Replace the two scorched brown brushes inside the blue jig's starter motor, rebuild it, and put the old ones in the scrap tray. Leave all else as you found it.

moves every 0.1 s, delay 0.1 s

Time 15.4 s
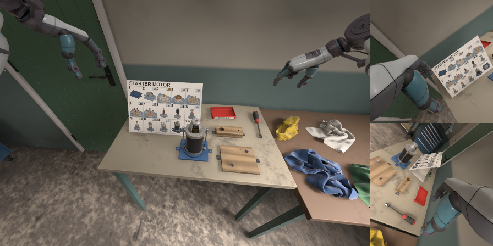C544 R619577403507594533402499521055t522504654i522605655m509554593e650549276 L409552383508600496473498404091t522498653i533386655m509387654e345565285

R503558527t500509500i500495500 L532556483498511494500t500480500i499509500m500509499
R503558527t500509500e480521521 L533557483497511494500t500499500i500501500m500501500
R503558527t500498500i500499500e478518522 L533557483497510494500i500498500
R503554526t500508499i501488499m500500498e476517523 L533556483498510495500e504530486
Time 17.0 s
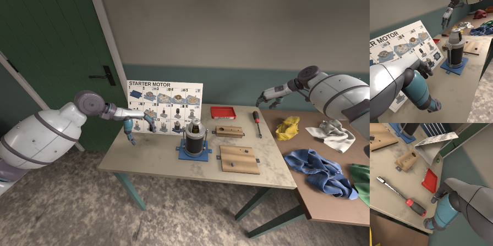C544 R622623425508594533402500522035t521520653i522596655m508554593e631566296 L449619361524595480434500425084t522494653i534390655m509390654e350599267

R496514503t501510499i501490499m500500498
R492525505t500503500i500497500m500500499
R491532506t501511498i501489498m500500498
R493535504t499499500i499501500m500500501
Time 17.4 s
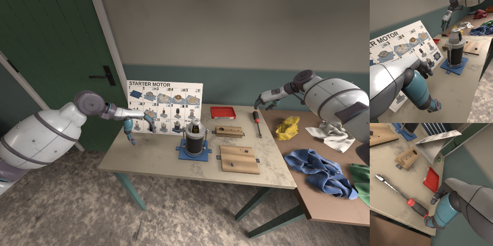C544 R619630427507594533402500522026t522525653i522590654m509554592e628568297 L449619361524595480434500425084t522494653i534390655m509390654e350599267

R495532503t500505499i500495499
R498526501t499496501i499504501
R499518500
R500511499
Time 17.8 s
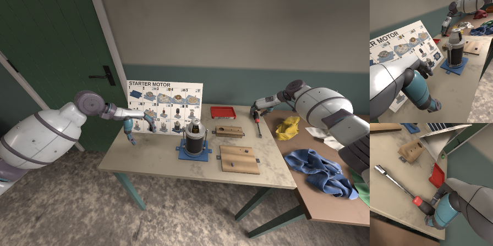C544 R618642428507594533402500522023t521528653i522588654m509554592e623574300 L449619361523595480434500425084t522494653i534390655m509390654e350599267

R500507500
Ri500501500
hold
hold
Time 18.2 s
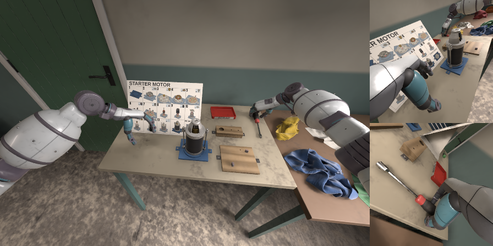C544 R618644428508594533402500522027t521525653i522591655m509554593e622575300 L449619361524595480434500425084t522494653i534390655m509390654e350599267

hold
R500501500
R500503500
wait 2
R499499501t500504500i500497500
R499496502t500503500i500498500
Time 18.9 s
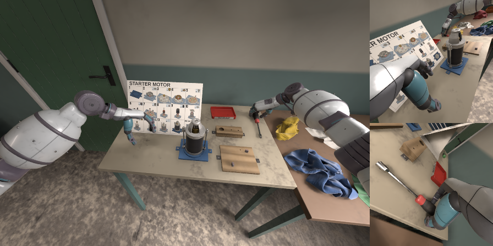C544 R618644428507594533402500522027t521525653i522590654m509554593e622575301 L449619361524595480434500425084t522494653i534390655m509390654e350599268

R499496502t501507499i501494499m500500497
Rt501508499i501492499m500499496
Rt500500501i500500501m500500501
Rt500501501i500500501
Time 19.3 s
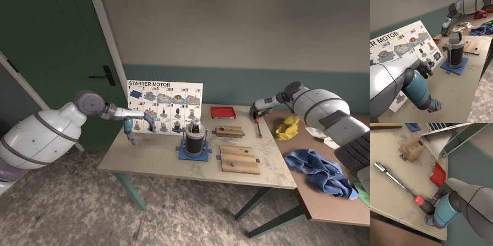C544 R617643428508594533402500522017t522532653i523585654m509554590e622575301 L449619361524595480434500425084t522494653i534390655m509390654e350599267

R500500500t500499500
Rt500507499i501493499m500500498
Rt500509498i501491498m500499496
Rt499500500i499500500m500500501
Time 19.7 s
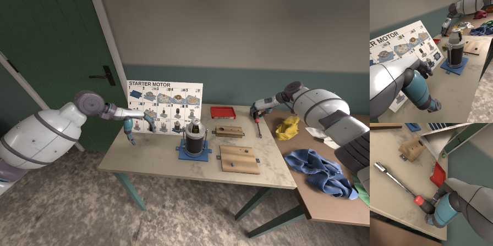C544 R617643428508594533402500522015t522533653i523584655m509554591e622575301 L449619361524595480434500425084t522494653i534390655m509390654e350599267

Rt500502500i500498500m500501502
Rt501505499i501494499m500501499
Rt501508498i501492498m500500496
Rt501508498i501491498
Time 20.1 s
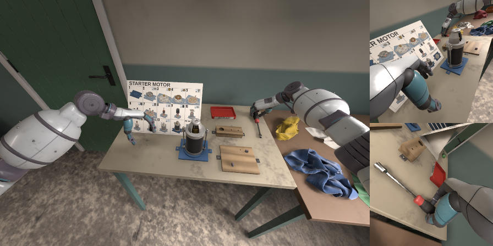C544 R617643428508594533402500522015t522534653i523583655m509555590e622575301 L449619361524595480434500425084t522494653i534390655m509390654e350599267

Rm500500496
Rm500500496
Rm500500496
Rm500500496
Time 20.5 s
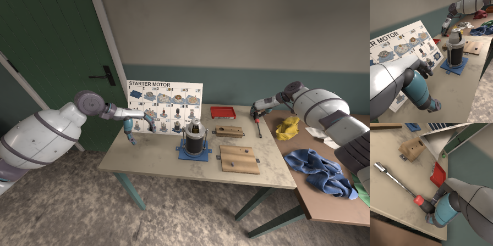C544 R617643428508594533402500522014t522534653i523583655m509554586e622575301 L449619361524595480434500425084t522494653i534390655m509390654e350599267

hold
Rm500500496
hold
R500498500
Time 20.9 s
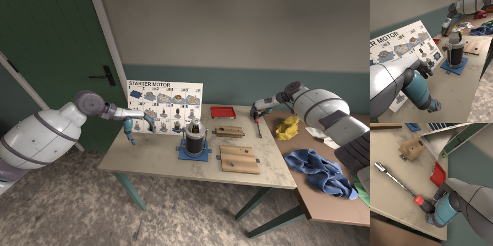C544 R617643428508594533402500522014t522534653i523583655m509554581e622575301 L449619361524595480434500425084t522494653i534390655m509390654e350599267

R500496500m500502498e503495499
R500491499499500500500
R500486499498500501500
R499478498495500502500
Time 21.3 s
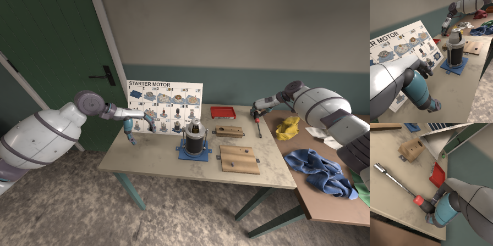C544 R617642428508594533402500522015t522534653i523583655m509556578e622573301 L449619361524595480434500425084t522494653i534390655m509390654e350599267

R499471496492500502500
R498463493488500502500
R498461489486501503500
R496459486485501503500
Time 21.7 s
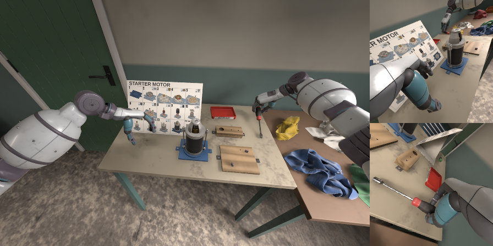C544 R617629425505598521402500522015t522534653i523583655m509556578e620565305 L449619361524595480434500425084t522494653i534390655m509390654e350599267

R497461482485500503500
R495462479485500503500e499477505
R495465475486500503500e507481499
R494467473486500503500
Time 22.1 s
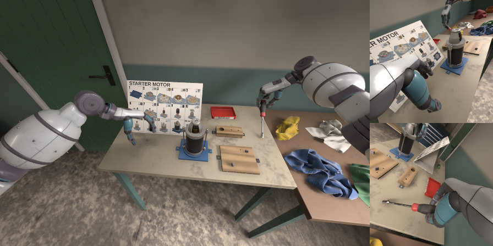C544 R615614417500600501402500522015t522534653i523582655m509556578e621556306 L449619361524595480434500425084t522494653i534390655m509390654e350599267

R494470471486500503500
R493473472487500503500
R494476472488501503500
R494480475490500503500
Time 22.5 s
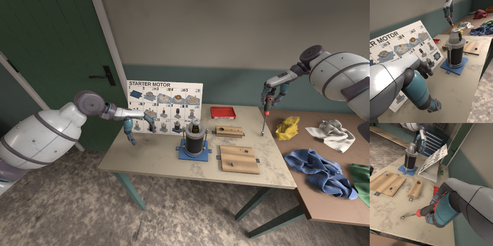C544 R612603406498599486402501522014t522534653i523582655m509556578e625554304 L449619361524595480434500425084t522494653i534390655m509390654e350599267

R495484478492500503500
R497489484494500502500
R498493490495500501500
hold
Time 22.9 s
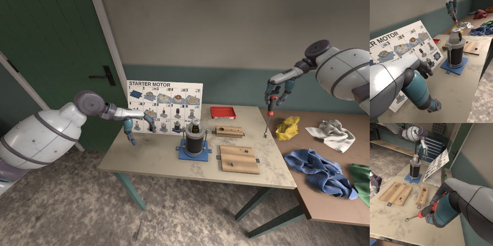C544 R610596397495597476402500522014t522534653i523582655m509556578e630554300 L449619361524595480434500425084t522494653i534390655m509390654e350599267

R499499499
hold
hold
R497494497501504499500t501512497i502489497m500499501e511496491
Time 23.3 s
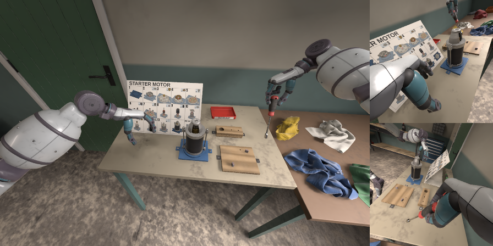C544 R610595396494596473402500522014t522534653i523582655m509556578e630553300 L449619361524595480434500425084t522494653i534390655m509390654e350599267

R493488494502509498500t502525492i504476492m500499503
R487477487504516495500t504539485i507462484
R481468482505522494500t505542483i508459482m500500501
R475459476507528493500m500500499
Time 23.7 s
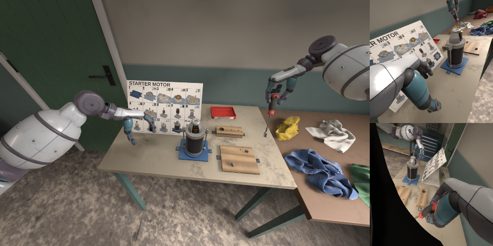C544 R607591393495597476406503533012t521536652i523581654m509555581e637552292 L449619361524595480434500425084t522494653i534390655m509390654e350599267

R472455474508531493500e539483447
R469453472509534494500t506542482m500500498e534478450
R468452472510536495500
R467454473509537496500
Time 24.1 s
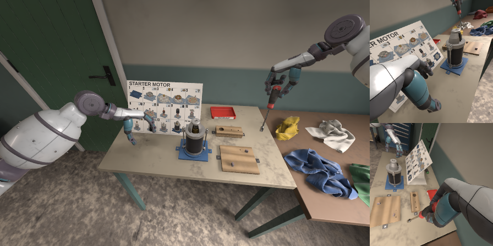C544 R597574384498599487428508569012t521536653i523581654m509555580e653546273 L449619361524595480434500425084t522494653i534390655m509390654e350599267

R466455475508536497500
R463461478506536498500
R459467481503537499500
R454475482501538500500
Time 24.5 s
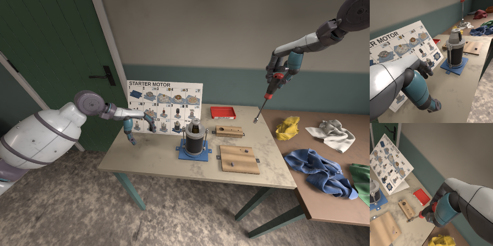C544 R581555373500600499478501598012t521536653i523581654m509555579e656536266 L449619361524595480434500425084t522494653i534390655m509390654e350599268

R448484482501540500500
R446491481500539499500
R449496482499536499500e460477553
R457498485499530499500e464468542
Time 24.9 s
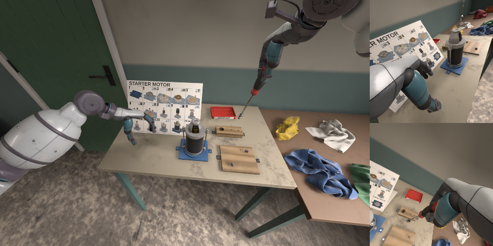C544 R563549366499600501526500597012t521536653i523581654m509555579e649531279 L449619361523595480434500425084t522494653i534390655m509390654e350599268

R470499489499522499500e472464527
R483500493499513499500e483472514
R494499497
hold
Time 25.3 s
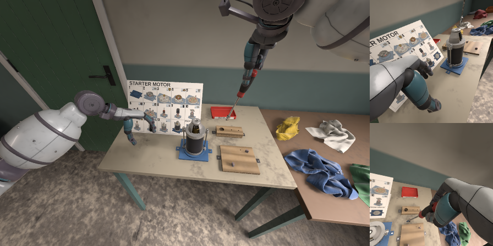C544 R550549361500600500557500582012t521536653i523581654m509555579e637518291 L449619361524595480434500425084t522494653i534390655m509390654e351599267

hold
R500500500500500500500
hold
R499499500
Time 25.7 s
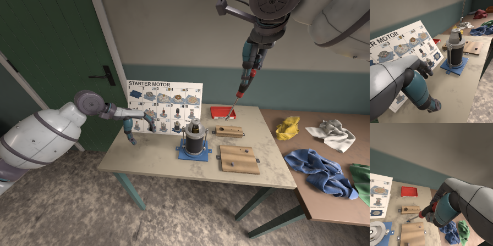C544 R550549361500600500557500582012t521536653i523581654m509555579e637518291 L449619361524595480434500425084t522494653i534390655m509390654e350599267

hold
hold
R497500500499505499500e494489504
R492501500498510498500e485477510
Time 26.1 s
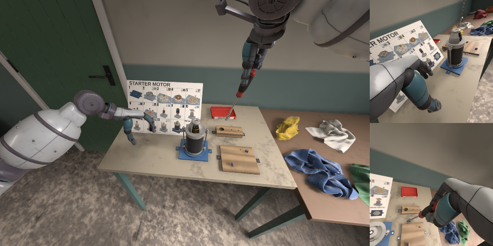C544 R550549361500600500557500582012t521536653i523581654m509555579e636517292 L449619361524595480434500425084t522494653i534390655m509390654e350599267

R482500501497518497500e469459518 Le499498499
R475501501495526495500e453447524
R468501502495535494500e436436527
R465499502495540493500e422428523
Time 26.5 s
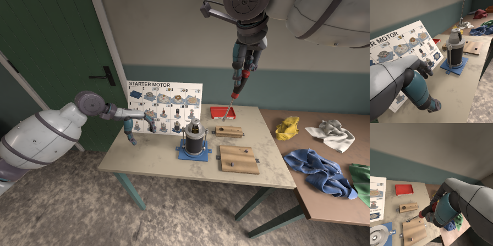C544 R544550361503600495575501567012t521536653i523581654m509555579e625504298 L449619361523595480434500425084t522494653i534390655m509390654e350599268

R465498500496543493500e416430516
R468499498496545494500e418443511
R472501498498546496500e425454504
R477504498499545498500e433461499
